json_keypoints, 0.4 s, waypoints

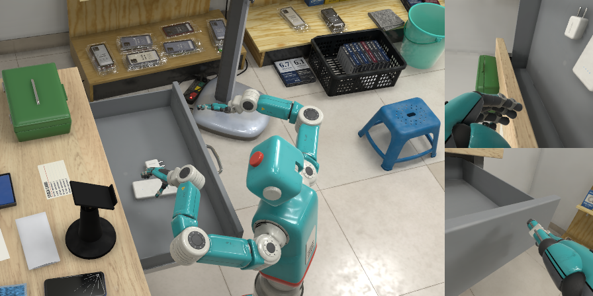R 431 -299 809, 23 57 -79, 92 -40 -2, 17, tips 37 68 49, 17 95 64, 3 96 73, -11 92 68, -26 81 56. L 438 88 892, 40 33 -85, -81 57 -16, 55, tips 10 2 82, 14 -64 83, 3 -64 83, -8 -64 80, -18 -64 69. Camera -65 1132 2433, 19 -63 -76, -90 -42 12
{"right": {"points": [403.9, -367.5, 903.4, 414.4, -291.6, 809.2, 448.1, -306.2, 808.4], "thumb": [37.0, 68.5, 49.2], "index": [17.5, 94.5, 64.4], "middle": [3.2, 95.7, 72.6], "ring": [-10.6, 91.8, 68.5], "little": [-26.1, 80.6, 56.2]}, "left": {"points": [390.7, 47.6, 994.5, 408.0, 109.0, 886.1, 469.0, 66.3, 897.9], "thumb": [10.2, 1.6, 82.3], "index": [13.9, -63.6, 82.8], "middle": [2.8, -63.9, 82.7], "ring": [-8.1, -64.2, 80.1], "little": [-18.3, -64.2, 69.5]}}

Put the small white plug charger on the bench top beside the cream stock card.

{"right": {"points": [404.2, -367.7, 903.3, 414.7, -291.8, 809.1, 448.4, -306.4, 808.2], "thumb": [37.0, 68.6, 49.3], "middle": [3.1, 95.7, 72.5], "ring": [-10.7, 91.8, 68.5], "little": [-26.0, 79.9, 57.0]}, "left": {"points": [440.4, -75.0, 920.2, 464.1, -15.5, 812.0, 520.1, -63.6, 823.7], "thumb": [10.4, 1.8, 82.2], "index": [13.9, -62.8, 82.8], "middle": [2.2, -64.2, 83.0], "ring": [-8.1, -64.3, 80.1], "little": [-18.3, -62.2, 70.5]}}
